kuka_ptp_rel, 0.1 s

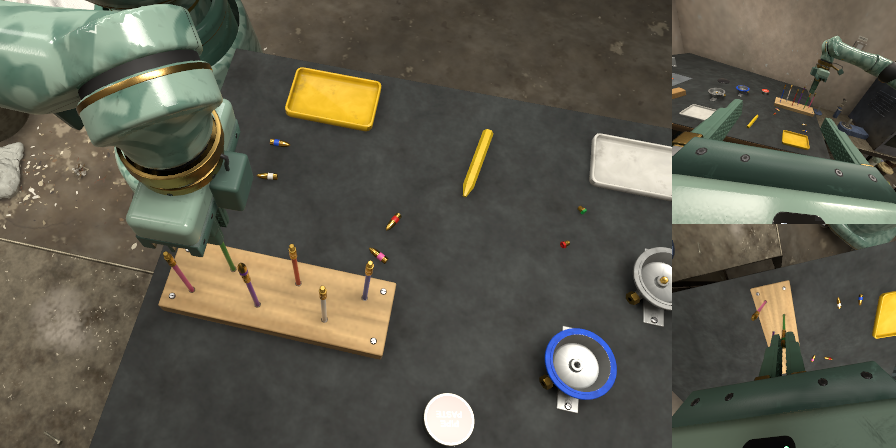R joints 121 28 -102 71 141 -110 34, 626 -197 141, 1 0 -100, -67 74 0, 7. L joints -5 61 36 139 119 -45 172, 454 257 240, 66 -74 -10, -74 -67 6, 110. Torso joints 204. Camera 861 -239 627, -32 24 -92, 60 80 0

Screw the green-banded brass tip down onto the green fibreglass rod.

R: PTP_REL {A1 1.65, A2 -0.58, A3 -3.10, A4 -0.04, A5 1.16, A6 2.08, A7 11.23}
R: GRIP(5.3)
L: PTP_REL {A1 -0.01, A2 -0.04, A3 0.00, A4 -0.02, A5 0.04, A6 -0.03, A7 -0.05}
